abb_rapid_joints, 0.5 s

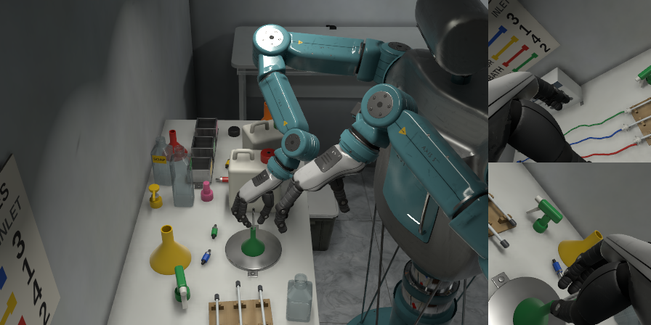R joints 106 32 -120 124 40 -74 112, 470 -119 909, 5 1 -100, 100 -7 5, 17, tips 15 30 124, 21 60 125, 4 64 125. L joints 115 46 -74 120 79 -98 71, 461 171 1176, 0 0 -100, -100 0 0, 96, tips 15 12 123, 21 -106 124, 4 -106 125. Torso joints 298. Base. Camera 776 783 1790, -24 -77 -60, -95 31 -1
T_ROB_R: MoveAbsJ [106.1,31.7,-120.4,123.9,39.7,-74.3,112.1], vmax, fine, tool0;
T_ROB_R: g_MoveTo 17.3;
T_ROB_R: Set_thumb [15.2,30.0,124.0];
T_ROB_R: Set_index [21.2,60.4,124.6];
T_ROB_R: Set_middle [4.1,64.2,125.3];
T_ROB_L: MoveAbsJ [114.9,46.0,-73.7,119.6,79.1,-98.3,71.0], vmax, fine, tool0;
T_ROB_L: g_MoveTo 96.0;
T_ROB_L: Set_thumb [15.2,12.0,123.1];
T_ROB_L: Set_index [21.2,-105.7,124.2];
T_ROB_L: Set_middle [4.1,-106.2,125.3];
Set_torso [298.2];
Set_base [0.0,0.0,0.0];

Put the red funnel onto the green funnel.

T_ROB_R: MoveAbsJ [118.9,37.8,-112.3,126.2,59.4,-83.2,108.7], vmax, fine, tool0;
T_ROB_R: g_MoveTo 40.1;
T_ROB_R: Set_thumb [15.2,19.4,124.0];
T_ROB_R: Set_index [21.2,74.5,125.1];
T_ROB_R: Set_middle [4.1,74.6,125.3];
T_ROB_L: MoveAbsJ [114.2,45.8,-73.5,119.7,78.6,-98.3,71.0], vmax, fine, tool0;
Set_torso [300.2];
